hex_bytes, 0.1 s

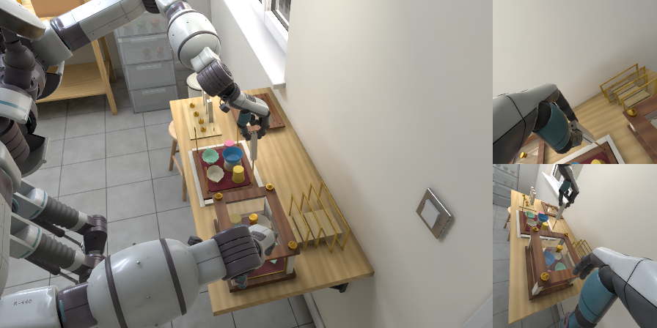R 25 831 499, 0 100 -1, 51 1 86, 90, tips 21 3 153, 34 113 154, 9 113 155. L 32 802 968, 0 100 0, -96 0 -29, 5, tips 21 -39 153, 24 -75 155, 9 -55 80. Base. Camera 1067, 1 70 72, 100 -1 0

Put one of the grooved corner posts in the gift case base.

8008008008008008003DC8008008008008008008008008008017FE814800800800FFF800800800800800800800800800800800800
